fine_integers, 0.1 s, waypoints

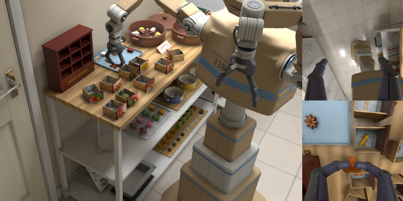R 235 -610 73, 0 -1 -100, -20 98 -1, 11, tips 0 -15 130, 0 12 131. L 364 186 418, 0 0 -100, 0 -100 0, 126, tips 0 75 146, 0 -74 147. Base. Camera 1266 682 1158, -56 -55 -62, -72 69 4
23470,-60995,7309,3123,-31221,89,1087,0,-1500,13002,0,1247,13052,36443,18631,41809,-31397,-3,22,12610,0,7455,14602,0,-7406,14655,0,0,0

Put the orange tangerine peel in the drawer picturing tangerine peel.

29870,-57020,7184,4969,-31091,87,0,0,-1050,12717,0,485,12692,36454,18589,41809,-31415,-5,19,12610,0,7455,14602,0,-7406,14655,2,3,3
